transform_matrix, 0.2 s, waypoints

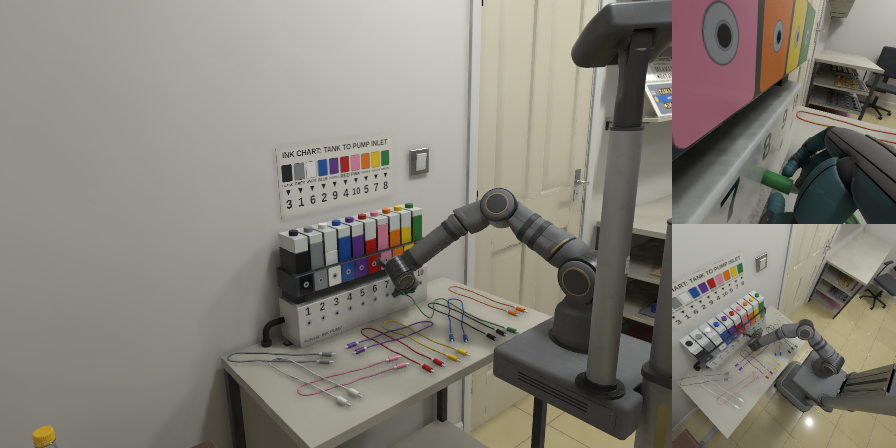R 591 88 64, 59 -4 -80, -6 -100 0, 10, tips 14 24 90, 14 56 92, 5 37 60. Base. Camera -468 1073 696, 79 -56 -26, -59 -81 -5
matrix: 0.802 -0.064 0.595 0.591 -0.049 -0.998 -0.042 0.088 0.596 0.004 -0.803 0.064; gripper: 0.010; thumb: 0.014 0.024 0.090; index: 0.014 0.056 0.092; middle: 0.005 0.037 0.060
base: 0.000 0.000 0.000

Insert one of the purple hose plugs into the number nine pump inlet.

matrix: 0.798 -0.056 0.600 0.584 -0.042 -0.998 -0.037 0.088 0.601 0.004 -0.799 0.076; gripper: 0.011; thumb: 0.013 0.023 0.090; middle: 0.005 0.037 0.062
